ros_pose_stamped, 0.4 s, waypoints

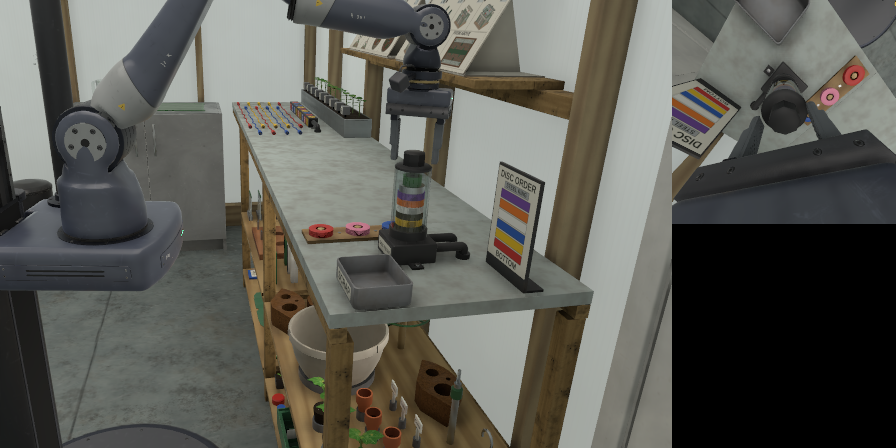R 622 21 203, 0 0 -100, -94 35 0, 64. Base. Camera 414 -975 434, 6 94 -35, 100 -6 4
pose: {position: {x: 0.6225, y: 0.0215, z: 0.2029}, orientation: {x: 0.570, y: -0.821, z: 0.000, w: 0.001}}
gripper: {position: 0.0640}
base: {forward: 0.0000, left: 0.0000, turn_left: 0.000}

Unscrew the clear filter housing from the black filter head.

pose: {position: {x: 0.6226, y: 0.0218, z: 0.2034}, orientation: {x: 0.145, y: -0.989, z: -0.001, w: 0.002}}
base: {forward: 0.0000, left: 0.0001, turn_left: 0.000}
